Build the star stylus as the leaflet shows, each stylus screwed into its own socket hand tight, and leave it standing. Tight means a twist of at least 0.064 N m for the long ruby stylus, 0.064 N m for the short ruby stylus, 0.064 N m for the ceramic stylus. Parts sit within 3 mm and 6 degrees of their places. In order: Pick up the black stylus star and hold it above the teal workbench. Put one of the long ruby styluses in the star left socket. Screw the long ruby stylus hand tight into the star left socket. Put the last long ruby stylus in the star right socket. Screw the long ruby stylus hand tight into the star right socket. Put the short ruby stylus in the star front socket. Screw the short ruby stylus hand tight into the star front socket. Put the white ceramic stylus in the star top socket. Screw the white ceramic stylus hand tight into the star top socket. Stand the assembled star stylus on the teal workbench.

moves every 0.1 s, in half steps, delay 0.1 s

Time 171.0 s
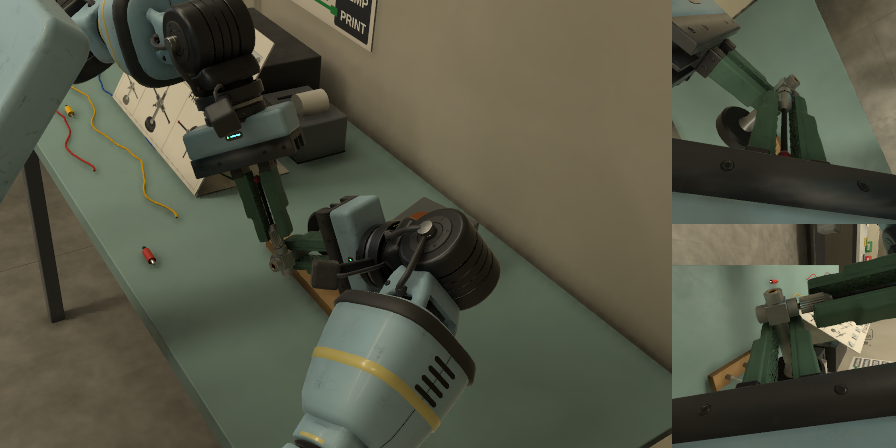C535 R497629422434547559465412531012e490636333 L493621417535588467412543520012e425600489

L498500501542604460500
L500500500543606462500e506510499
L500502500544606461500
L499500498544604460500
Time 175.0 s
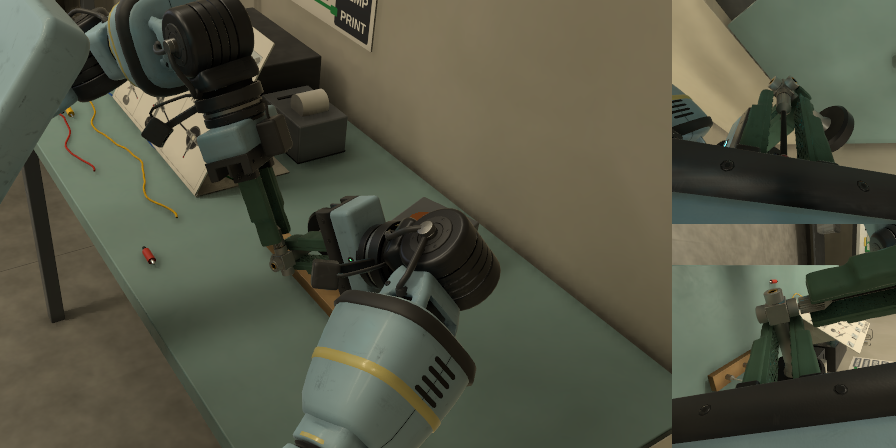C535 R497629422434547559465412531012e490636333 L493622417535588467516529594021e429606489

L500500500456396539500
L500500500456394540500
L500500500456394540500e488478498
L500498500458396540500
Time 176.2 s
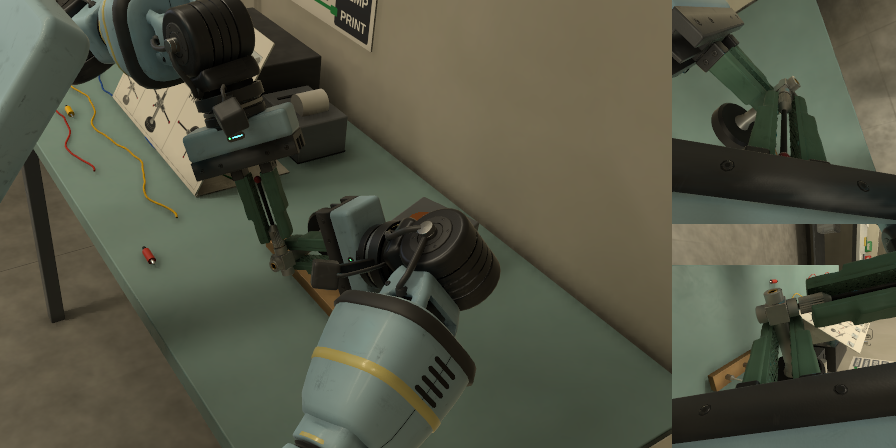C535 R497629422434547559465412531012e490636333 L493622417535587467410541512012e425600489

L500500500544604461500
L499500498544606461500
L500500500542604460500
L500502500542604460500
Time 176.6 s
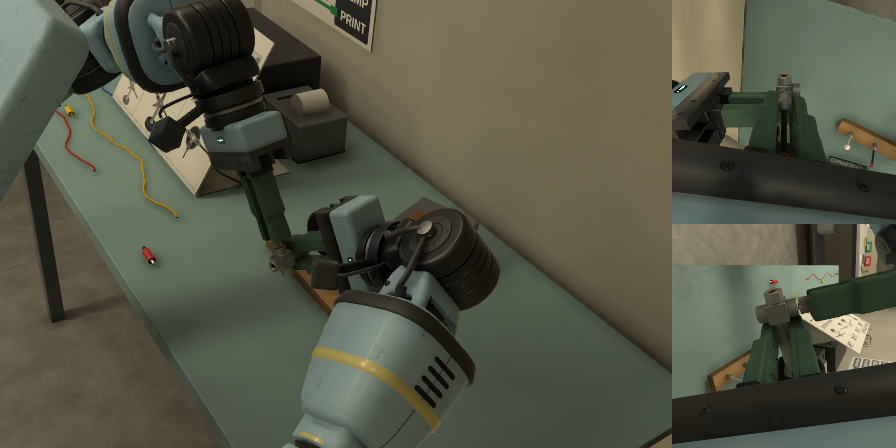C535 R497629422434547559465412531012e490636333 L494622416535588467462546581012e427603489

L500500500544606460500
L499500498544604461500
L499500498544604461500
L500502500543604462500e503508501
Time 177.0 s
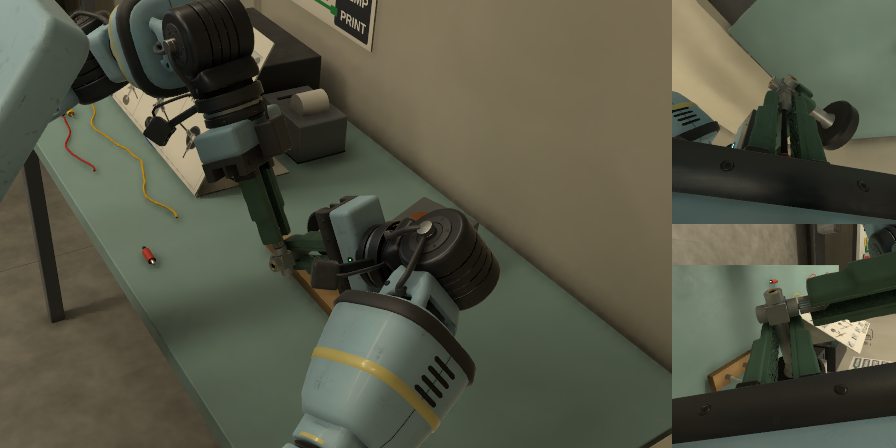C535 R497629422434547559465412531012e490636333 L494622416535587467544516589012e429607488

L500502500543604462500
L498500501544606460500
L500500500544606460500
L500502500544606461500
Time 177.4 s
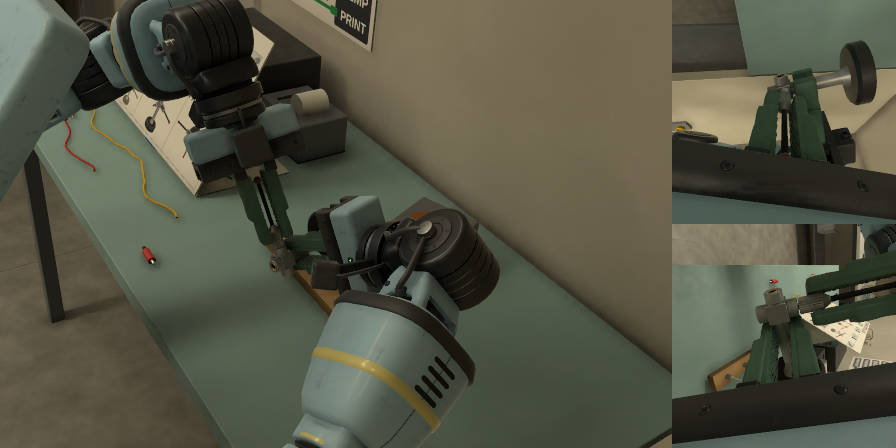C535 R497629422434547559465412531012e490636333 L493622416536587467592474530012e431609488

L500502500543604462500
L500500500544604460500
L500500500544604460500
L500500500544606461500
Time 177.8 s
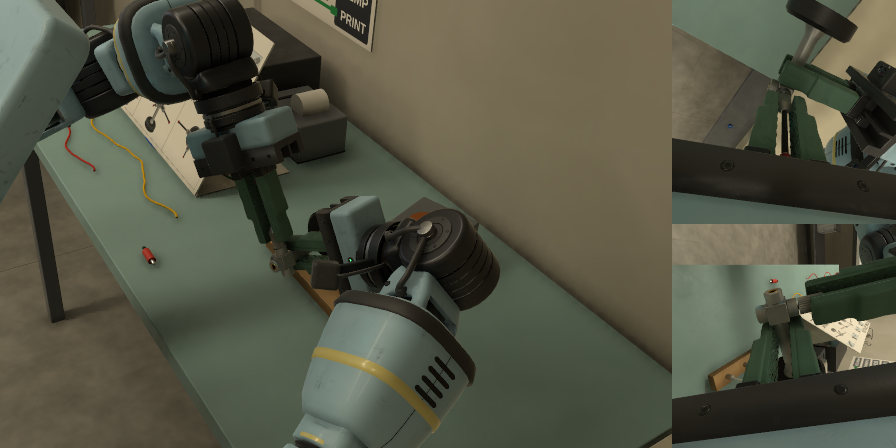C535 R497629422434547559465412531012e490636333 L493622416536587467571451449012e432612488

L500500500544606461500
L502502499543604462500
L500502500541600463500
L500500500541600463500
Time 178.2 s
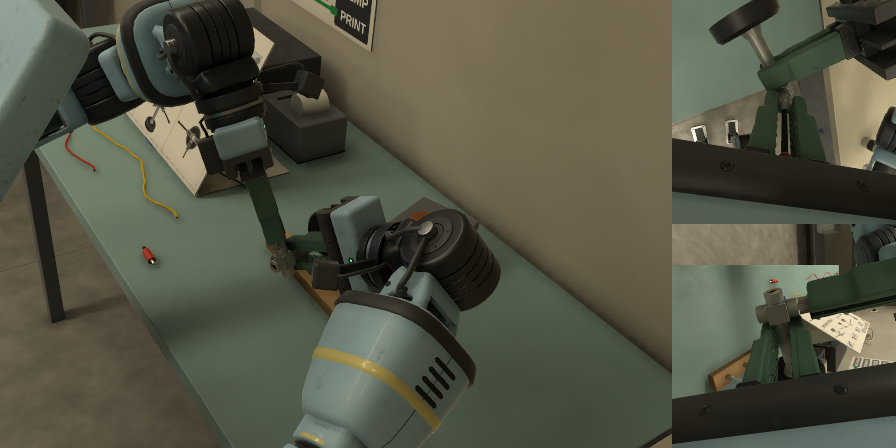C535 R497629422434547559465412531012e490636333 L493622416535587466498465406012e433614487

L500500500543600462500
L502500499534582468500
L502500499517542484500
hold
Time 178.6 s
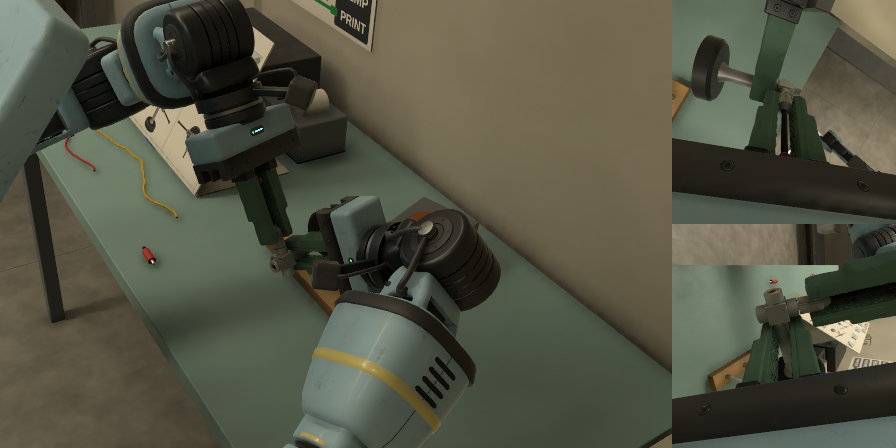C535 R497629421434547559465412531012e490636333 L493622416535588467436497423012e434616486

hold
L500500500482458514509e495492504
L500500500465416530500
L500500500459400537500
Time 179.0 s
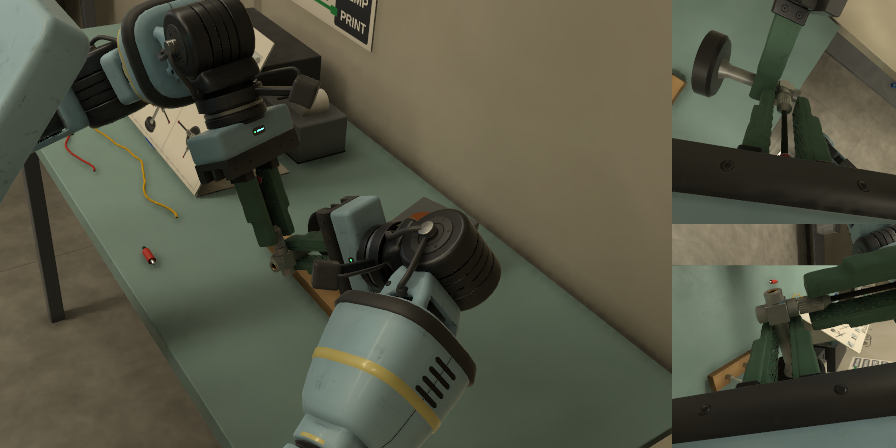C535 R497629422434547559465412531012e490636333 L494622416535587467452486413021e434615487

L500500500459400537500
L500500500457398538500
L498500501457398538500
L498500501456396540500e493486503
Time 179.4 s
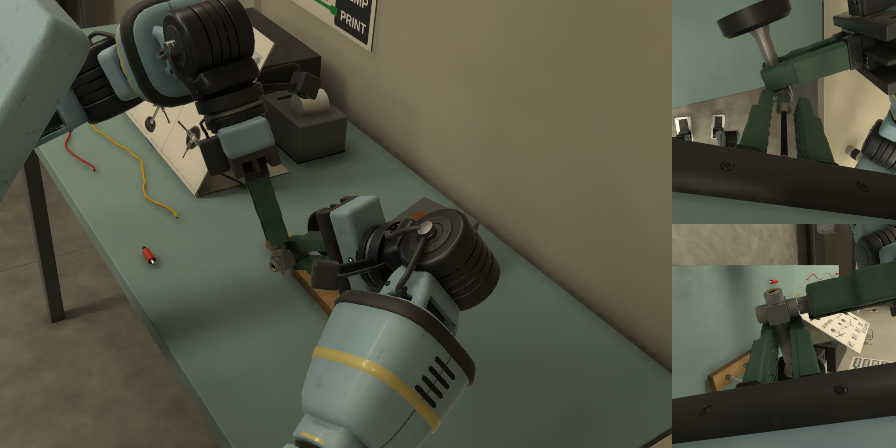C535 R497629422434547559465412531012e490636333 L494622416535587467530456416021e433614487

L499500498456396540500
L500500500457396538500
L500500500457394538500
L500500500456394540500
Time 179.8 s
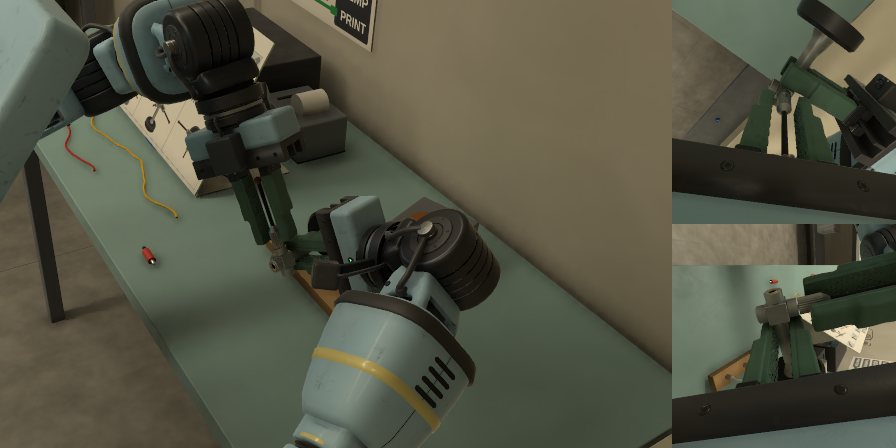C535 R497629422434547559465412531012e490636333 L494622416536587467588456480021e432611488

L500500500456396540500
L500500500456394539500
L500500500457394538500e489484505
L498498501458396540500
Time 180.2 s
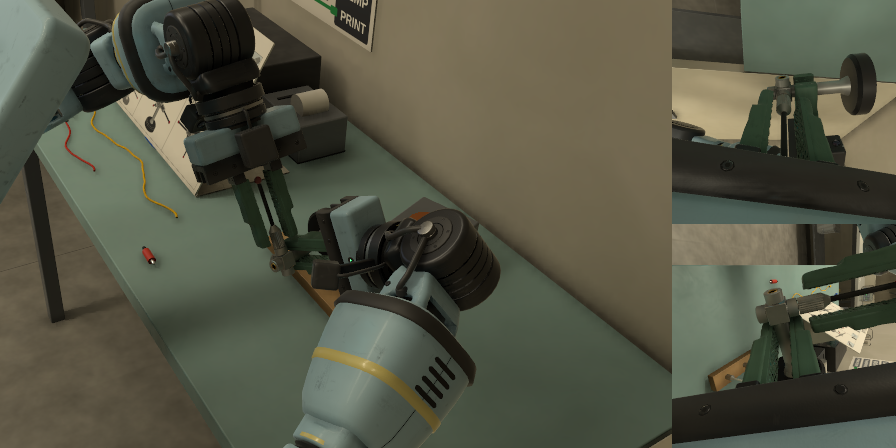C535 R497629422434547559465412531012e490636333 L494622416536587467580490560021e431610488

L498498501456396540500
L500500500456394539500
L500502500457396538500
L500500500456394540500
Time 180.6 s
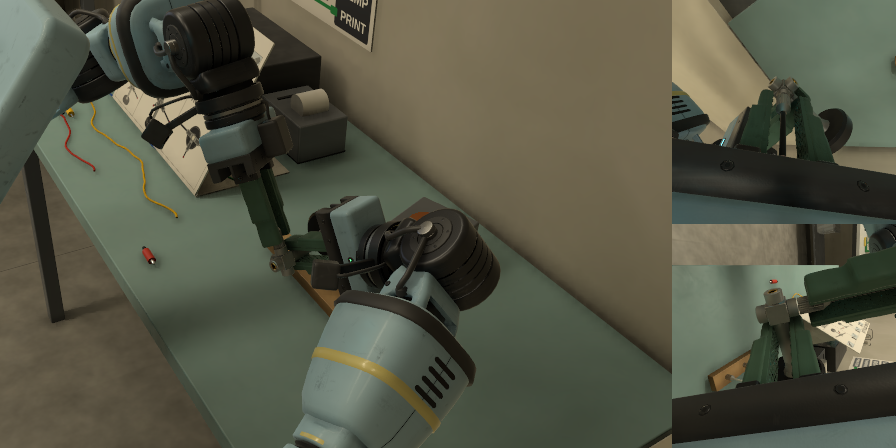C535 R497629422434547559465412531012e490636333 L493622416535587467512531594021e429607489

L500498500456396540500e489480500
L500500500458396540500
L500500500458394540500
L500500500458394540500
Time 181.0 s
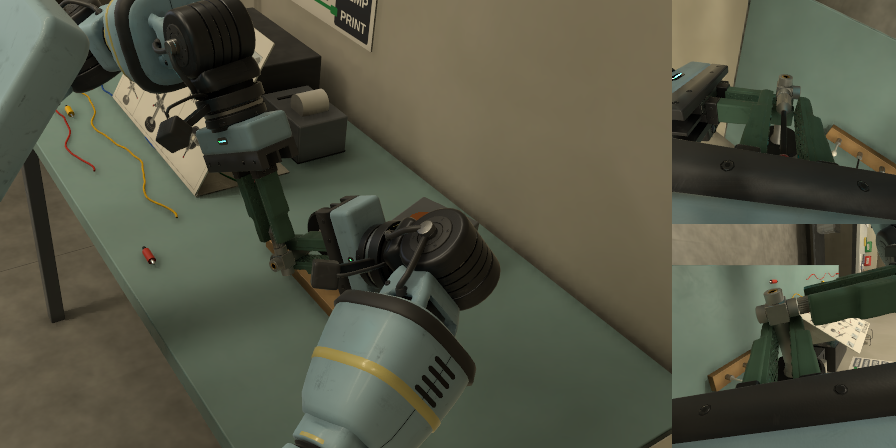C535 R497629422434547559465412531012e490636333 L494622416535588467435548559021e427603489

L500498500456394539500
L498500501456396539500
L499500503459402537488
L500498500486464513500
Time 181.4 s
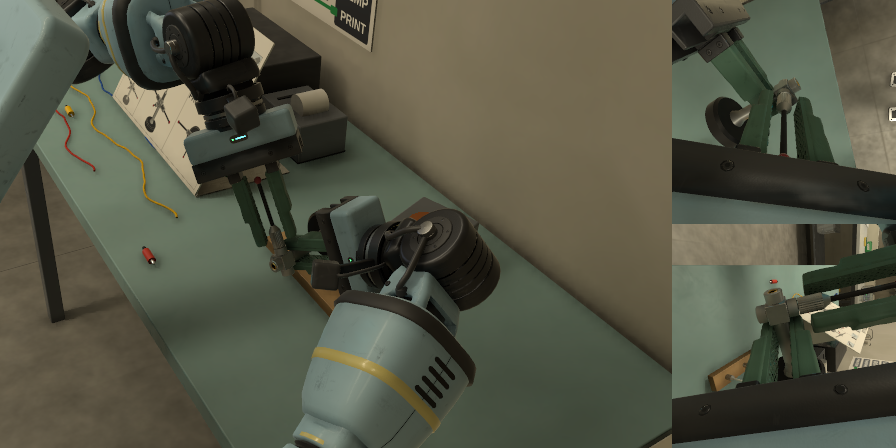C535 R497629422434547559465412531012e490636333 L493622416535587466407530479020e425600489

L500500500521548482500e502504499
L500500500540594466500
L500500500543604462500
L500500500542606460500
